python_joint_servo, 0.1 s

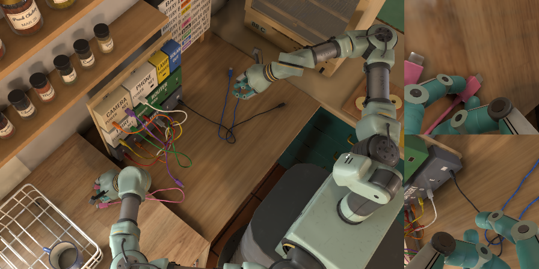R joints 104 65 -104 126 -129 63 26, 522 -239 190, 57 29 -76, -68 -34 -64, 21, tips 0 27 100, 12 7 147, -12 6 147. L joints 88 41 -105 92 -157 80 66, 667 298 69, 59 24 -77, 72 29 64, 24, tips 0 -29 102, 14 -8 146, -14 -7 147. Torso joints 388. Base. Camera 148 435 1333, 27 -36 -89, -77 -64 2
right.servo_j([1.821, 1.130, -1.811, 2.201, -2.251, 1.096, 0.461])
right.gripper.move(0.021)
right.move_thumb(0.000, 0.027, 0.100)
right.move_index(0.012, 0.007, 0.147)
right.move_middle(-0.012, 0.006, 0.147)
left.servo_j([1.530, 0.710, -1.830, 1.608, -2.740, 1.393, 1.148])
left.gripper.move(0.024)
left.move_thumb(0.000, -0.029, 0.102)
left.move_index(0.014, -0.008, 0.146)
left.move_middle(-0.014, -0.007, 0.147)
torso.move(0.388)
base.move(0.000, 0.000, 0.000)

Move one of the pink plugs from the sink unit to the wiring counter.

right.servo_j([1.809, 1.156, -1.815, 2.128, -2.067, 0.991, 0.209])
right.move_thumb(0.000, 0.028, 0.101)
left.servo_j([1.567, 0.727, -1.825, 1.639, -2.723, 1.409, 1.118])
left.gripper.move(0.009)
left.move_index(0.005, -0.007, 0.143)
left.move_middle(-0.004, -0.007, 0.143)
